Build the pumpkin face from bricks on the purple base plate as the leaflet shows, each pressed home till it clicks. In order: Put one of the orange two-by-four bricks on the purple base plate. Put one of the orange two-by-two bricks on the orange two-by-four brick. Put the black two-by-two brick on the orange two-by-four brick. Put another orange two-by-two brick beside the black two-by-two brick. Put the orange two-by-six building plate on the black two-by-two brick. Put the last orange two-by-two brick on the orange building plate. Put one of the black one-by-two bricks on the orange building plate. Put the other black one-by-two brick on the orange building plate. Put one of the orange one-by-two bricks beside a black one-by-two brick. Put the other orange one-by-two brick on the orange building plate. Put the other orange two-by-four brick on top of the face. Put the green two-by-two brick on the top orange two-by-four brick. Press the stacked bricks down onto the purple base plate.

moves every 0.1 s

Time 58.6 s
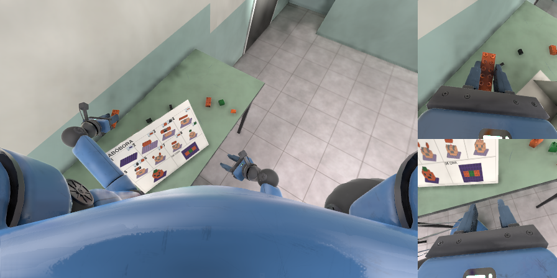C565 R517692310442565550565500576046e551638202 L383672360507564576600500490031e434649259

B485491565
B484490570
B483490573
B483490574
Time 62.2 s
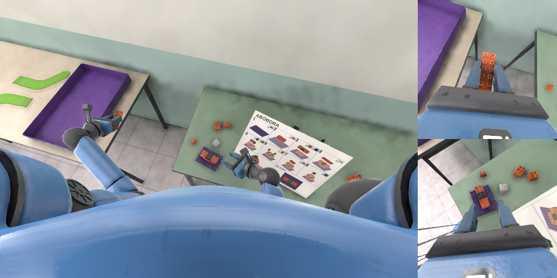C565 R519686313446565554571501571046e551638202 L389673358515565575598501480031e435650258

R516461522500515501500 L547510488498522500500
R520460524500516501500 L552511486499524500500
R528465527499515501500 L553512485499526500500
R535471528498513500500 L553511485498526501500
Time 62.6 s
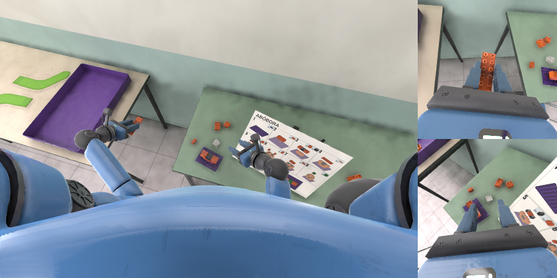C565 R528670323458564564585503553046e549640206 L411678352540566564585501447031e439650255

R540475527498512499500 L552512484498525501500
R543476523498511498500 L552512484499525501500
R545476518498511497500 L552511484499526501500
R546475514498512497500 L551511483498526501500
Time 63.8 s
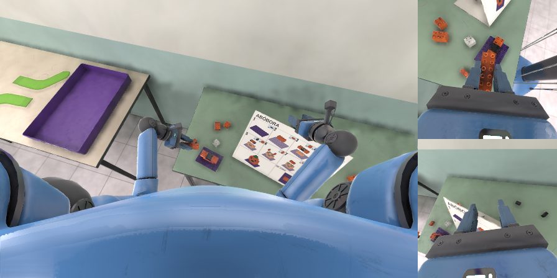C565 R586646341495565576600501506046e548650245 L476693330569572492488500401031e443650256

R528508503 L544510485500523502500
R516505502 L539510487501521501500
R507502500 L528512490501515500500
R502500500500500500500 L517514494500509500500
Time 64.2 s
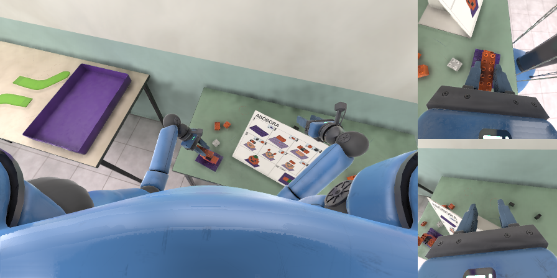C565 R597650342495565576600500507046e551650248 L495699323560574469454500411031e445649263

L508515498500504500500
L503513500
L500507500
hold
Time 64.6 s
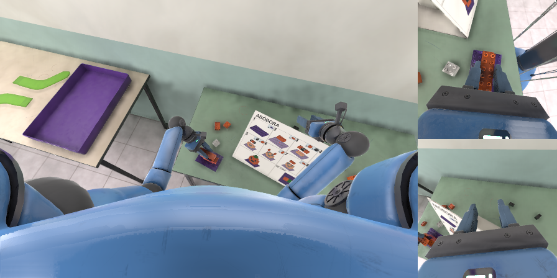C565 R598650342494565576600500507046e551650248 L497704323559574467450500413031e446649265

hold
L502501499500500501500
L505502497
L506503497
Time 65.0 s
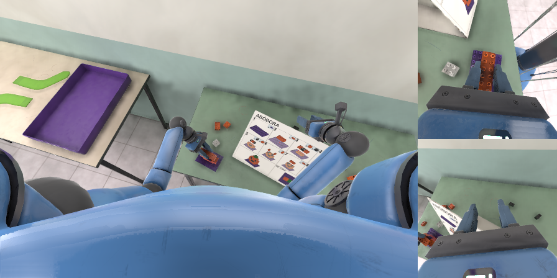C565 R597650342494565576600500507046e551650249 L498705322558574467450500413031e447649265

L505503497
L504503497
L503503497
L502503498
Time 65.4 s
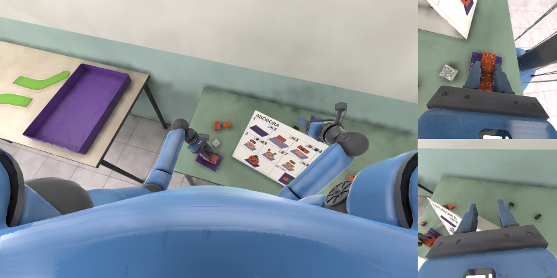C565 R597650342494565576600500507046e551650249 L500706321558574467450500413031e447649264

L501502500
L500502500
L500503500
L500505500500500501500
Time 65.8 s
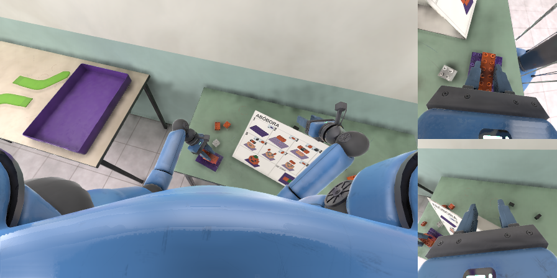C565 R597650342494565576600500507046e551650248 L500708321558574467450500413031e447649264

L501507500
L502513499
L503518498500500502500
L503516498
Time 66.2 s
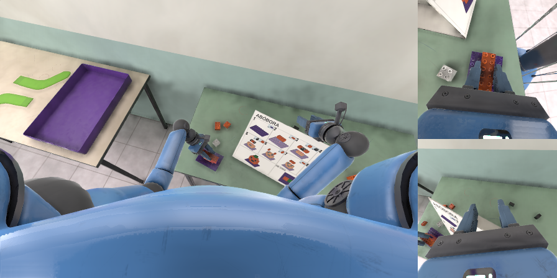C565 R598649343494564576600500507046e551650250 L501709322558574466450500413031e448649267

L502515498
L501508498500500501500
R501501503 L499501499
L499500500500500500500
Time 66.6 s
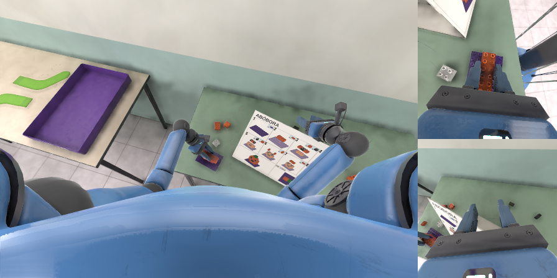C565 R597650342494565576600500507046e551650248 L500709321557575467450500413031e447649265

hold
L500499499
hold
hold
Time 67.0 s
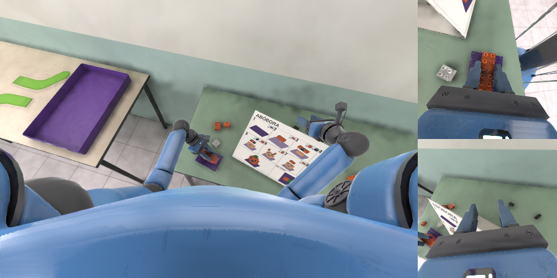C565 R598649342494565576600500507046e551650249 L500709321558575467450500413031e447649265

hold
L500500500500500500516
hold
hold
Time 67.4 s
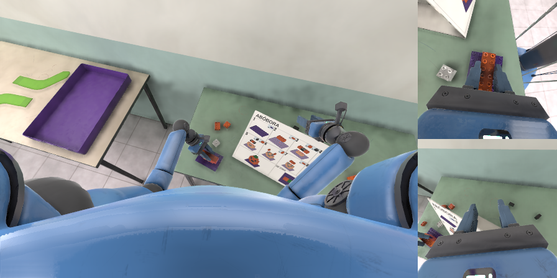C565 R597650342494565576600500507046e551650248 L500709321558575467450500413033e447649264

hold
hold
L499496501
L498490501500500500496
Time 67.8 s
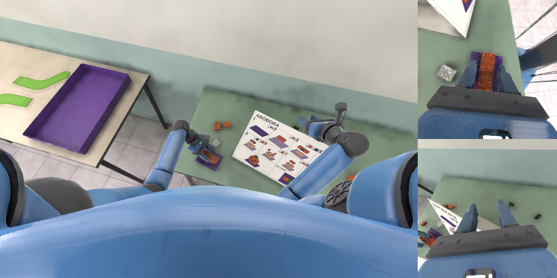C565 R597650342494565576600500507046e551650248 L500708321558575467450500413047e447649264

L499485503500498500500
L500482506500496500500
L504487513500491499500
L510497520499485498500
